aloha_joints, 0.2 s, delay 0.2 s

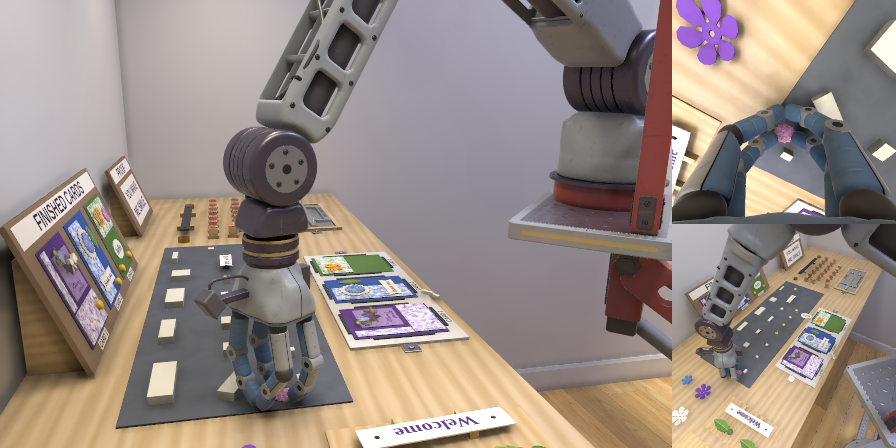R joints -65 56 92 2 31 75, 502 556 14, 0 2 -100, 98 -20 -1, 0, tips 18 -6 146, 18 7 146, -18 16 147, -18 -16 147. Torso joints 484. Base. Camera 142 1018 351, 50 -83 -24, -86 -52 0
[-1.129, 0.981, 1.599, 0.026, 0.544, 1.305, 0.00, 0.018, -0.006, 0.146, 0.018, 0.007, 0.146, -0.018, 0.016, 0.147, -0.018, -0.016, 0.147, 0.484, 0.000, 0.000, 0.000]

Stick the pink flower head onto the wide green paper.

[-1.133, 0.962, 1.612, 0.007, 0.541, 1.325, 0.00, 0.018, -0.003, 0.145, 0.018, 0.004, 0.144, -0.018, 0.009, 0.145, -0.018, -0.008, 0.144, 0.484, 0.000, 0.000, 0.000]
